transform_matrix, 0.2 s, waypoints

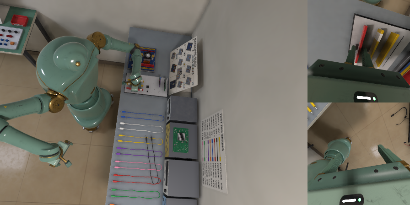R 300 -458 276, 0 0 -100, 0 -100 0, 110. L 434 169 35, 0 1 -100, -36 93 1, 20. Base. Camera 630 -348 1371, -1 34 -94, 90 41 14
right matrix: 1.000 -0.001 -0.001 0.300 -0.001 -1.000 0.000 -0.458 -0.001 0.000 -1.000 0.276; gripper: 0.110
left matrix: -0.934 -0.356 0.002 0.434 -0.356 0.934 0.008 0.169 -0.005 0.007 -1.000 0.035; gripper: 0.020
base: 0.000 0.000 0.000

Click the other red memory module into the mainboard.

right matrix: 1.000 -0.001 -0.002 0.300 -0.001 -1.000 0.000 -0.457 -0.002 0.000 -1.000 0.276
left matrix: -0.934 -0.357 0.003 0.433 -0.356 0.934 0.008 0.168 -0.006 0.006 -1.000 0.034; gripper: 0.000
